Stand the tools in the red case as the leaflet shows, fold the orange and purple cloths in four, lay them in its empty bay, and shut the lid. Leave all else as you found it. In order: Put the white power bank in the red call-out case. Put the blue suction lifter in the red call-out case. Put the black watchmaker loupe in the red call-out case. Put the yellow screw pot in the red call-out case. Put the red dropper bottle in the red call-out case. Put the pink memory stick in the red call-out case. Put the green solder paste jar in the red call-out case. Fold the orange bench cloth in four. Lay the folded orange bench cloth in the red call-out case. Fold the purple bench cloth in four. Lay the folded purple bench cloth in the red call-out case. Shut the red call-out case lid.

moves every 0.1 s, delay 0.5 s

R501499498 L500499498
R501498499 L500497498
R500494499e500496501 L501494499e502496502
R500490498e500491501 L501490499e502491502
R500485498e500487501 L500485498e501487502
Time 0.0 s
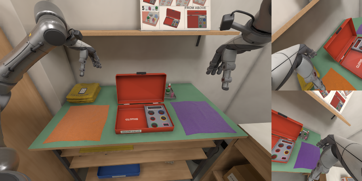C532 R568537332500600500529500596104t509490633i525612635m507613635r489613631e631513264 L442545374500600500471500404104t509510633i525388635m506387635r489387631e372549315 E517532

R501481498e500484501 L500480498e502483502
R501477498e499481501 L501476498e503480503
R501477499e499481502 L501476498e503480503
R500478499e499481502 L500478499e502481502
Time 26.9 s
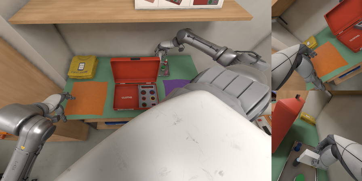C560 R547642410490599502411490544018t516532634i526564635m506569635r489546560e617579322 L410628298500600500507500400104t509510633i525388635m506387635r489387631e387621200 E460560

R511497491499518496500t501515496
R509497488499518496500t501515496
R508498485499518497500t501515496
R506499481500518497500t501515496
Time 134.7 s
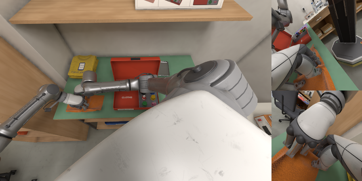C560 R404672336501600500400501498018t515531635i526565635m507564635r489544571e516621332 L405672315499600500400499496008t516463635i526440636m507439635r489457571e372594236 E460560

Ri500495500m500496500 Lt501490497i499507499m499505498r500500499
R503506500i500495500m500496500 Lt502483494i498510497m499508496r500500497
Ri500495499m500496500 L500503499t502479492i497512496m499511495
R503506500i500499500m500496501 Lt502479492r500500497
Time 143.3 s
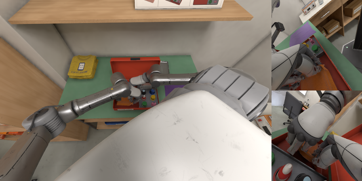C560 R493666348483598499402483497010t516536634i526561636m507563635r489545566e605598322 L493666326483598499402483497010t517462633i527436636m507435635r489456566e412600271 E460560

R502481498 L480470498500497499500m500501500
R503474498500501499500 L471467498501494498500
R504471499500503497500 L469475498501488496500
R506472499500506496500 L471485499501484495500
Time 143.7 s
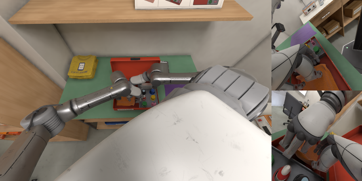C560 R493663348482598500402482497030t515527634i525574635m507574635r489543571e606597322 L493661326483598499402483497031t515473635i526426635m507425635r489457571e411598272 E460560

R507480498499509494500 L473490499501482494500
R507487498499511492500 L474491499502482494500
R506490499500511493500 L474492499502482495500
R505491499500510493500 L475492499502483495500
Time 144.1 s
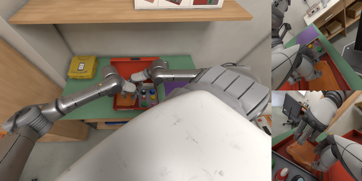C560 R495653348484599500401484499030t515527634i525573635m507574635r489543571e609592323 L483649326486599499402486487030t515472634i526426635m507426635r489457571e399595268 E460560

R504493499500508494500 L481493499501487496500
R502495499500505496500 L486495499501490497500
R501497500 L493497499
R501498499
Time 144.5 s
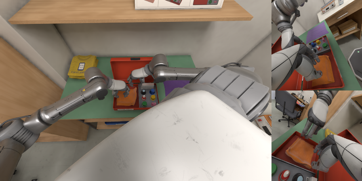C560 R498646348494600501401494514030t515527634i525573635m507574635r489543571e610593321 L471645326495600499408495461030t515472634i526426635m507426635r489457571e390599256 E460560

R501499499500500500500 L500499499500500500500
R500499498
B500500499
B499500493
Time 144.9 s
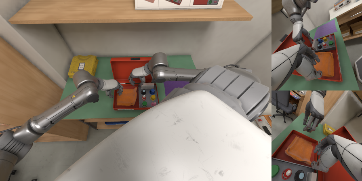C560 R500644348500600500403500522030t515527634i525573635m507574635r489543571e609594321 L466643327500600500415500447030t515472634i526426635m507426635r489457571e386602249 E460560

B497499482
B495498469
B494497458
B492497448
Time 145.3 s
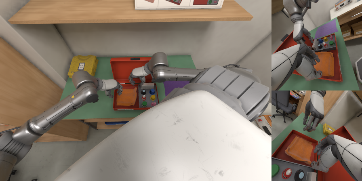C560 R500644348500600500403500522030t515527634i525573635m507574635r489543571e609594321 L465643327500600500415500447030t515472634i526426635m507426635r489457571e386601249 E460560

B491496439
B490496433
B489496428
B488496424
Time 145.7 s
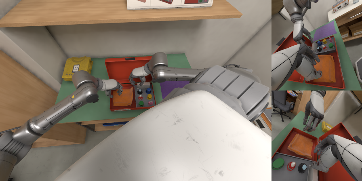C560 R500644348500600500403500522030t515527634i525573635m507574635r489543571e610594321 L466643326500600500415500447030t515472634i526426635m507426635r489457571e387602249 E460560

B489496424
B489496425
B489496428
B490496433
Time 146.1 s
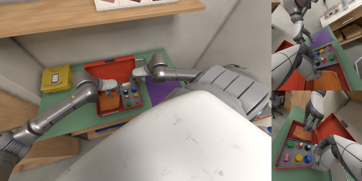C560 R500644348500600500403500522030t515527634i525573635m507574635r489543571e610594321 L466643326500600500415500447030t515472634i526426635m507426635r489457571e386601249 E460560

B491497441
B492497450
B494498460
B496499471
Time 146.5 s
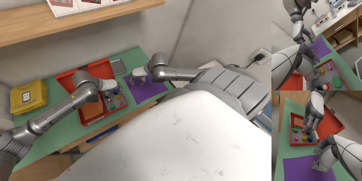C560 R500644348500600500403500522030t515527634i525573635m507574635r489543571e609594321 L465643326500600500415500447030t515472634i526426635m507426635r489457571e386601249 E460560

B498499483
hold
hold
hold
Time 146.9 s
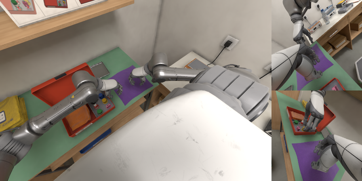C560 R499644348500600500403500522030t515527634i525573635m507574635r489543571e609594321 L465643326500600500415500447030t515472634i526426635m507426635r489457571e385601249 E460560

hold
hold
R500499502500501500500t499497500i500504500m500504500 L499499501500495500500t500503500i500497500m500497500
R499500506500503500500t499496500i500505500m500505500 L497500504500490500500t499505500i500495500m500495500
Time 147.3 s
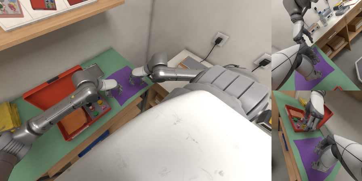C560 R500644348500600500403500522030t515527634i525573635m507574635r489543571e609594321 L465643327500600500415500447030t515472634i526426635m507426635r489457571e386601249 E460560

R498501508500505500500m500504500 L496501506500486500500i500496500
R498501510500505500500 L496501507500483500500
R499501512500506500500 L496501507500482500500
R499500514501507500500 L496501508501482501500
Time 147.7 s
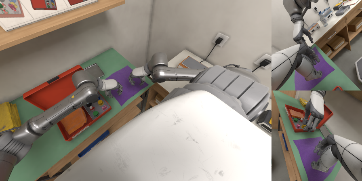C560 R500644349500600500403500523032t515527634i525574635m507575635r489543571e609594321 L465643327500600500417500445031t515473634i526426635m507426635r489457571e386602249 E460560

R498501515501507500500 L496501508501482501500
R498501516500507500500 L496501507500482500500
R498501516500508500500 L496501507500482500500
R498501516500508500500 L496501508501482501500
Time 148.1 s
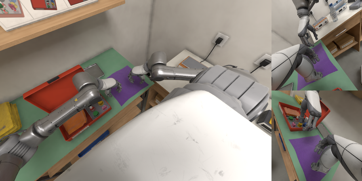C560 R499645354500600500405500531039t514523634i525578635m507579635r489543571e607596321 L464644330500600499432500426039t514477634i526422635m507421635r489457571e390607247 E460560

R497501515501508500500 L495501508501482501500
R498501515501508499500 L496501507500482500500
R498501515500507499500 L496501507500482500500
R498501516500507500500 L496501508500482501500
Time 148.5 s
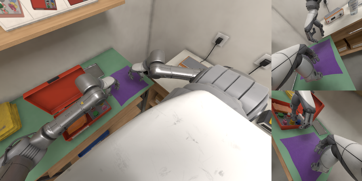C560 R498646361500600499409500541039t514523634i525578635m507579635r489543571e604600322 L462644334501600499455500411039t514477634i526422635m507421635r489457571e396613245 E460560

R498501516501508500500 L496502508500482501500
R498501516501508500500 L496501508500482501500
R498501515501507500500 L496501507501483501500
R498501515500507500500 L496501507501483500500
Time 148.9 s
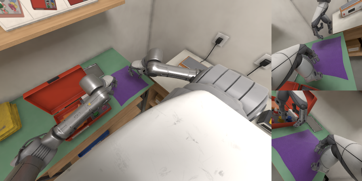C560 R497647369501600499414501551039t514523634i525578635m507579635r489543571e600603323 L460645338501600499481499402039t514477634i526422635m507421635r489457571e404618245 E460560

R498501515500508500500 L496501507500482500500
R497501516501508500500 L496500508500482501500
R498503516501507500500 L496501508500482501500
R498505515500507500500 L496501508500482501500e516498512
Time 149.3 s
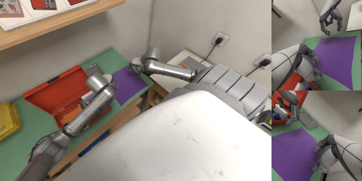C560 R496648376501600500421501561039t514523634i525578635m507579635r489543571e596606324 L458646342500600499508499400039t514477634i526422635m507421635r489457571e412621247 E460560

R499509512500506500500 L496501507500482500500e509493514
R499513508501505499500 L496502507500483500500e504490516
R499513505 L496508507500483501500e503489516
R499512501500501500500 L497516507500484501500e503491513
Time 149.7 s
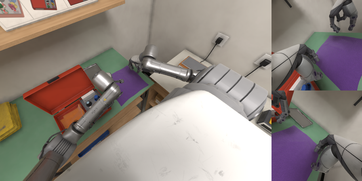C560 R496649384500600499428501569039t514523634i525578635m507579635r489543571e592609326 L456647346501600499535499406039t514477634i526422635m507421635r489457571e420623250 E460560

R500509499 L498521504501490500500e499492509
R500507499 L499522501501496500500e494494504
L499514499500499500500e495496503
hold
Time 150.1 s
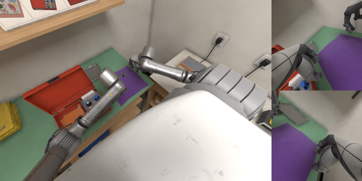C560 R495654388501600499433501575039t514523634i525578635m507579635r489543571e588612325 L454649350501600499559498419039t514477634i526422635m507421635r489457571e423619256 E460560

R500499499
L500498498
R501501499 L500500498
R502509500501501500500 L499509499e496497502
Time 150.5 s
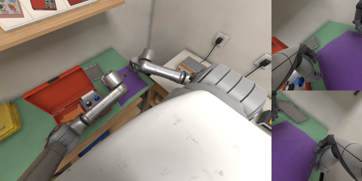C560 R495658388501600499434502575039t514523634i525578635m507579635r489543571e587613324 L453658352500600499566499425039t514477634i526422635m507421635r489457571e422617258 E460560

R504518502 L499519499e493495504
R504522502 L499522500e496497502
R503521501 L500521499501501500500
R502518499 L500518498
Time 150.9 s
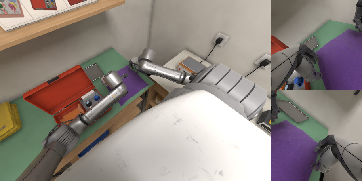C560 R495658389501600499434501575039t514523634i525578635m507579635r489543571e587613324 L454658351501600499566499425039t514477634i526422635m507421635r489457571e422617258 E460560

R501515498 L500514498
R500508498 L500508499
hold
R500499499
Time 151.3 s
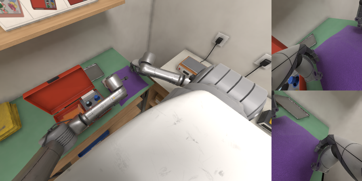C560 R497667390501600499434501575039t514523634i525578635m507579635r489543571e586616321 L453667352500600499566499425039t514477634i526422635m507421635r489457571e420616258 E460560

hold
hold
R500501499 L500500498
R500503499 L500502498
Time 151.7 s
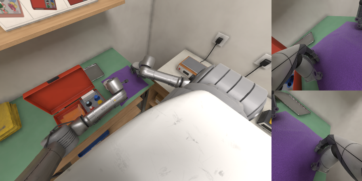C560 R497672390501600499434501575039t514523634i525578635m507579635r489543571e585618320 L453671352500600499565499424039t514477634i526422635m507421635r489457571e421617258 E460560

R501505498500501500500 L500503499
R501506498 L500503499
Rm500501501 L500504499
R500506499i500501501 Lm500500501
Rt500499501
hold
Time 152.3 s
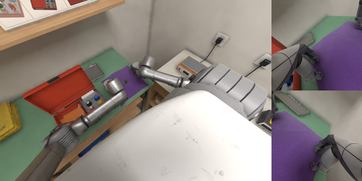C560 R497672390500600500434500576039t514523634i525578635m507578635r489543571e585618320 L453672352500600500565500424039t514477634i526422635m507422635r489457571e421618258 E460560

Lm500499501
Ri501503500
Rt500502500i501499500m500499501 Lt500498500i500501501m500501501
R501506498t501505500i500496500m500496500 Lt501494500i500504500m500504500
Rm500495500 Li500505500
R501505498t501506500i500495500m500495500 Lt501495500i500506500m500505500
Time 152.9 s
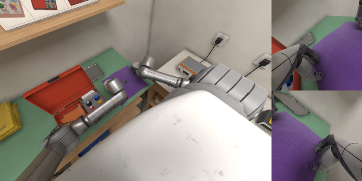C560 R497672391500600500435500576038t514523634i526577635m507578635r489543571e585618321 L453672353500600500565500424039t514477634i526422635m507422635r489457571e421618259 E460560

Rt501506500i500495500m500495500 Lt501495500i500505500m500504500
Rt501506500i500495500m500495500 Lt501495500i500505500m500504501
Rt501507499i500495500m500495500 L499503498t501494500i500506500m500504501
Rt501507499i500495500m500495500 Lt501494500i500505500m500505500
Rt501507499i500495500m500495500 L499504499t501494500i500506500m500505500
R501504498i500495500m500495500 Lt501494500i500506500m500505500
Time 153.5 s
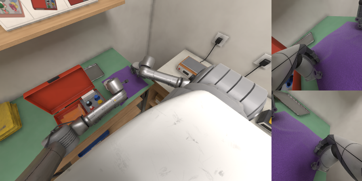C560 R497672391500600500435500576031t514525635i526573635m507573635r489543571e585618321 L453672353500600500565500424031t515473634i526427636m507427635r489457571e421618259 E460560

Rt501504500i500496500m500495500 Lt501493499i500506500m500505500
R501505498i500496500m500495500 Lt501492499i500506500m500505500
Rt501504500i500496500m500495500 Lt501492499i500506499m500505500
Rt501504500i500496500m500495500 L500503498i500506500m500505500
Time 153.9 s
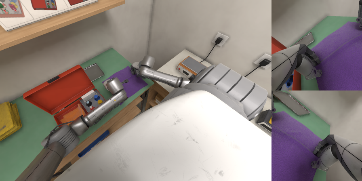C560 R497672391500600500435500576020t515531634i526567635m507567635r489543571e585618321 L453672353500600500565500424020t515469635i526433636m507432635r489457571e421618259 E460560

Rt501505500i500496500m500495500 Lt501494500i500506500m500505500
R500504498t501505500i500496500m500495500 L499504499t500499500i500506500m500505500
Rt500501500i500496500m500495500 Lt500501500i500505499m500505500
Ri500495500m500495500 Lm500506500
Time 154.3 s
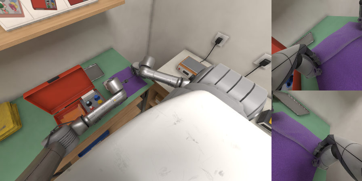C560 R497672391500600500435500576011t516534634i525562635m507560635r489543571e585618321 L453672353501600500565499424008t516464635i526440636m507438635r489457571e421618259 E460560

Ri500495500 Lt501496499m500501499
Rt501504499i500499499m499498499 Lt501489497i498503499m499502498r500500499
Rt501511498i499498499m499496498r500500499 Lt502482495i497506498m499505497r500500497
R501505498t502518495i498495498m499493496r500500497 Lt502479493i497508497m499507496
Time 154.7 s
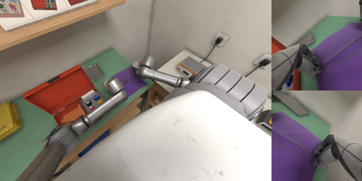C560 R497672391501600500435500576004t516536635i526557635m507556636r489543571e585618321 L453672353500600500565500424000t516462635i526446636m507443636r489457571e421618259 E460560

Rt502520493i498493497m499492495 L499504498t502481493r500500497
Rt502519494i498493497r500500497 Lt502483493r500500497
Rt502518494r500500497 Lt501484494r500500497
Rt502517494m499491496r500500497 Lt501484494r500500497
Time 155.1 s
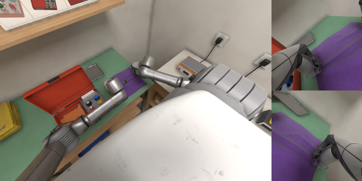C560 R497672391501600500435500576001t516535635i526553635m507553635r489543571e585618321 L453672353501600500565499424000t517461635i526448635m507445635r489457570e421618259 E460560

Rt502517494r500500497 Lt501484494r500499497
Rt502517494r500501497 Lt501485494
Rt502517494r500501497 L498501498t500493497i500499500m500499499r500500501e498497502
Rt502517494r500501497 L498499498499499500500t498508500i502486502m500485501r500501505e495494504
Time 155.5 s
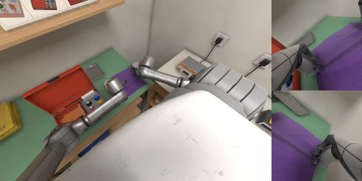C560 R497672391500600500435500576000t517540634i525553635m507553635r489543568e584618321 L453672353501600500565500424000t517457634i525449635m506446634r489457566e421618258 E460560

R501504498t502517494r500501498 L498497498t497519501i501477502m500479501r500501506e494493506
R501503498t502517494 L499494499t496522501i502475500m500479501r500500506e494493506
Rt502517494r500502499 L500492499t498515500i499479498e496495505
R501502498t502517494 L500491499t499505500i499492499
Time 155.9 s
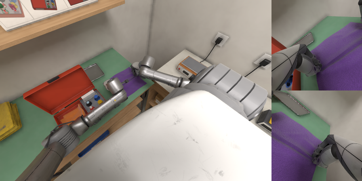C560 R497672391500600500435500576000t517540634i525553635m507553635r489544564e584618321 L453672353501600500565500424000t517457634i525449635m506446634r489456563e421617259 E460560

Rt502517494 L500491499499500500500
Rt502517494 L499492499i500502500
R501501498t502517494 L500493499
Rt502517494 L500494498i500501500
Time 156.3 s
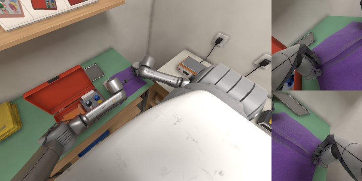C560 R497672390501600500435500576000t517540634i525553635m507552635r489545561e585618320 L453670352500600499566499425034t514475634i527425636m507424635r489457570e418615260 E460560

R500500498t502517494 L500495498
Rt502517494 L499496499
Rt502517494
Rt502517494
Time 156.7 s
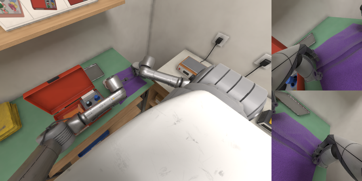C560 R497672390501600500435500576000t517540634i525553635m507553635r489547561e585618320 L453667352500600498566498425040t514478634i526421635m507421635r489457571e418614261 E460560

Rt502517494 L500499498
Rt502517494
Rt502517494 L500500499
Rt502517494 L500505500500500499500
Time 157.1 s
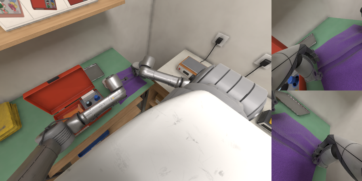C560 R497671390501600500435501576000t517540634i525553635m507553635r489547561e585618320 L453665352500600498566498425040t514478634i526422635m507421635r489457571e417614261 E460560

Rt502517494 L500510501499500498500
Rt502517494 L500513500
Rt502517494 L500512499
Rt502517494 L500507499
Rt502517494
Rt502517494
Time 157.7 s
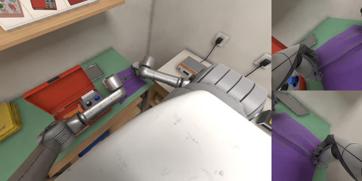C560 R497671390501600500435501576000t517540634i525553635m507553635r489547561e585618320 L453667352501600498566498425040t514478634i526422635m507421635r489457571e418614260 E460560

Rt502517494
Rt502517494 L500500499
Rt502517494 L500501499
Rt502517494 L500502498
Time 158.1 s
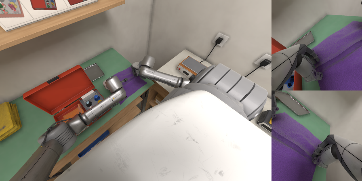C560 R497671390501600500435501576000t517540634i525553635m507553635r489547561e585618320 L453671352502600497566496425040t514478634i526422635m507421635r489457571e419615260 E460560

Rt502517494 L500502498
Rt502517494
Rt502517494 L500503498
R500500499t502517494
Rt502517494
